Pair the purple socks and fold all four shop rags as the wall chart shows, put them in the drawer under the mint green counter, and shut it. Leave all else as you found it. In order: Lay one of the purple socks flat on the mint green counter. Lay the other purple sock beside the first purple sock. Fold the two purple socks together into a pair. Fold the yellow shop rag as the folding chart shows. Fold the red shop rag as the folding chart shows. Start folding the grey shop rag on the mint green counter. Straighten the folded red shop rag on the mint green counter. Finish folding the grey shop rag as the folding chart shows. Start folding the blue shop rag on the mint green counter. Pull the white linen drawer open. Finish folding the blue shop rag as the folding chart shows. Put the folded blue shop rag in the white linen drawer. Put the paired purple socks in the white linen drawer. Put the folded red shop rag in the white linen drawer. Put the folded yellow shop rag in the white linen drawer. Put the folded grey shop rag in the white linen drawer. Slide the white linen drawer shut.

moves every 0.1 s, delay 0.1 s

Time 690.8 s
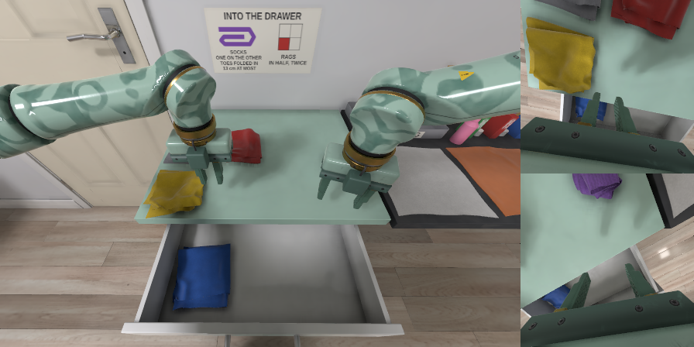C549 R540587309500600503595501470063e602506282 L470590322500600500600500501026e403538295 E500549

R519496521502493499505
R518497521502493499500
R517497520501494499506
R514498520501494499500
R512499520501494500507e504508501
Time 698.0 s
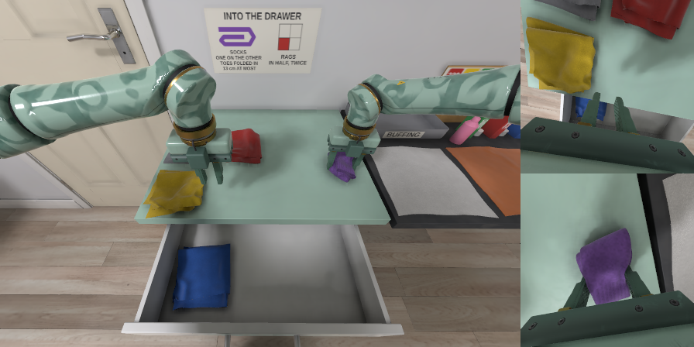C549 R556607349500600500599500486055e594525294 L470590322500600500600500501026e403538295 E500549

hold
R500499500500500500497
R500500500500500500496
hold
R500499499501500500497
hold
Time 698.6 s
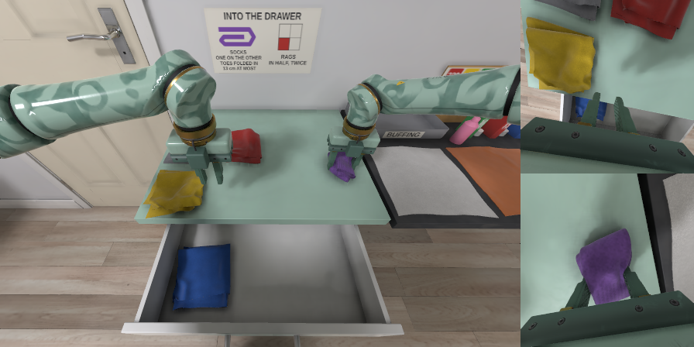C549 R556607349500600499599500486051e594525294 L470590322500600500600500501026e403538295 E500549

R500499499500500500500
R500500500
hold
hold
hold
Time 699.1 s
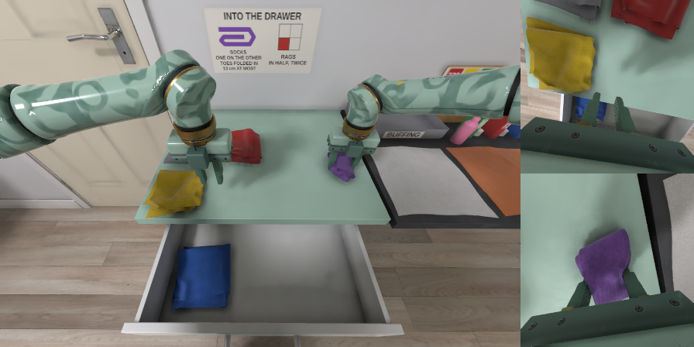C549 R556607349500600500599500486048e594525294 L470590322500600500600500501026e403538295 E500549

R500499499500500500497
R500499499500500500496
hold
hold
R500499500500500500497
hold
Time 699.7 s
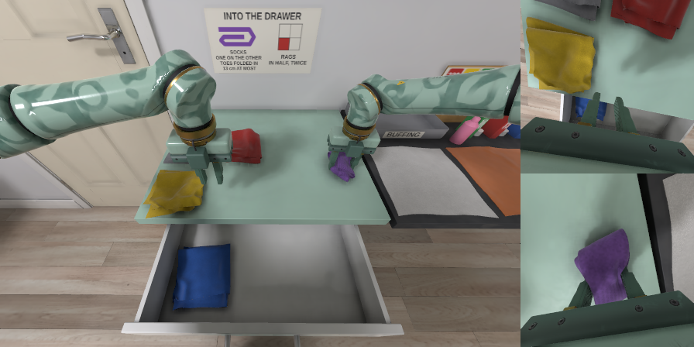C549 R556607349500600500599500486042e594525294 L470590322500600500600500501026e403538295 E500549

hold
hold
R500500499500500500497
R500500499500500500509
hold
hold
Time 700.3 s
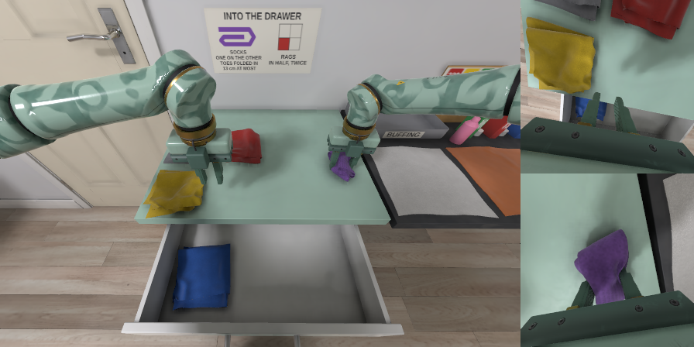C549 R556607349500600499599500486040e594525294 L470590322500600500600500501026e403538295 E500549

R500499500500500500497
hold
R500499499501500500509
hold
R500499499500500500497
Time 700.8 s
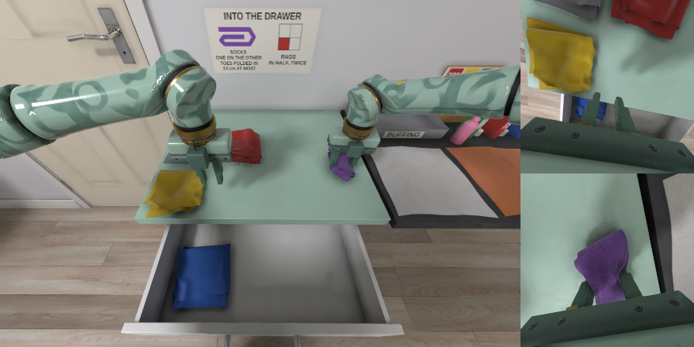C549 R556606349500600500599500486040e594525294 L470590322500600500600500501026e403538294 E500549

hold
R500499500
R500497500
R500495500
R500492499
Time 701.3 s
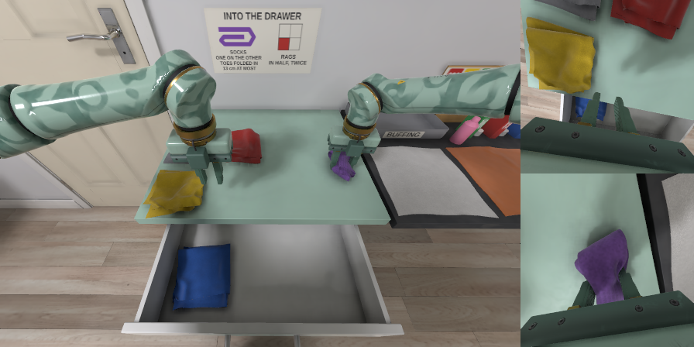C549 R556606349500600500599500486037e594525294 L470590322500600500600500501026e403538294 E500549

R500490499
R500489499
R500489500
R500489500
R500491500
